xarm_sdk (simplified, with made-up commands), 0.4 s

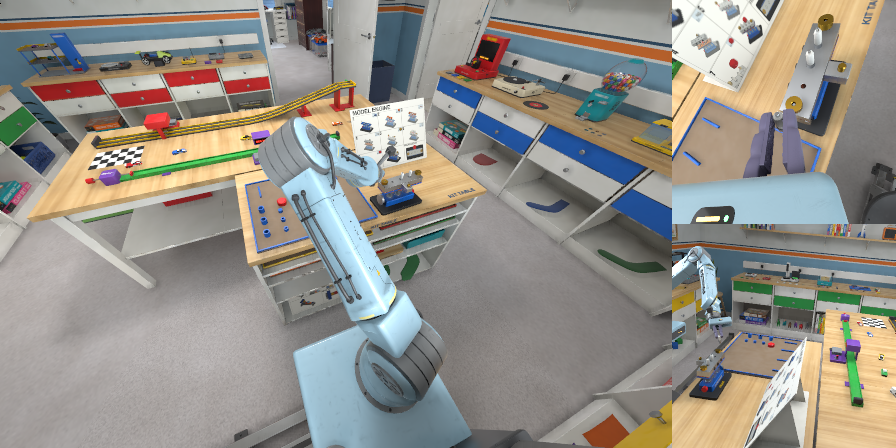R 603 -247 193, 48 -69 -53, -85 -52 -9, 11. Base. Camera 13 157 695, 62 -24 -75, -36 -93 0
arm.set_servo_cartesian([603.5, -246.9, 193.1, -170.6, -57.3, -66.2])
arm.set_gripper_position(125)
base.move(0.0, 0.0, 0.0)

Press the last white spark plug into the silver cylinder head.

arm.set_servo_cartesian([608.1, -306.5, 182.0, -181.0, -68.2, -55.4])
arm.set_gripper_position(0)
base.move(0.0, -0.1, 0.0)
